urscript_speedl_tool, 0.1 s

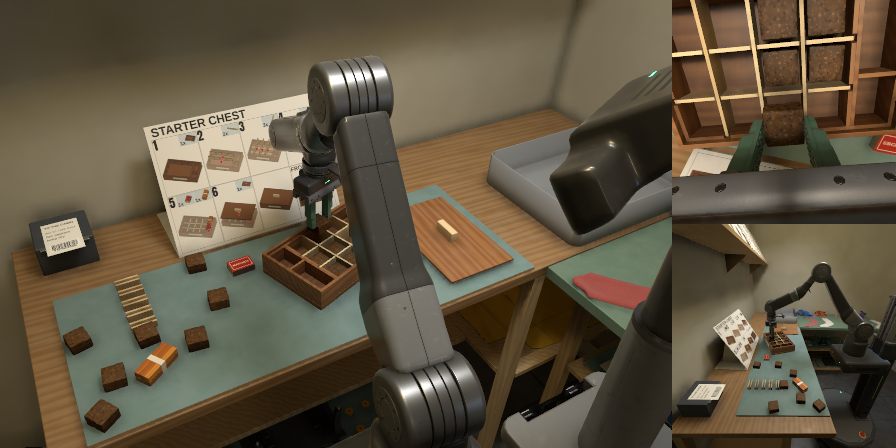R -21 799 1079, 0 100 0, -66 0 -75, 39. Base. Camera 1741, 1 60 80, 100 -2 0

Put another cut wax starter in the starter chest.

speedl(in_tool([0.002, 0.002, 0.048, 0.00, 0.00, 0.00]), a=5)
rq_move(188)
set_base([0.000, 0.000, 0.00])
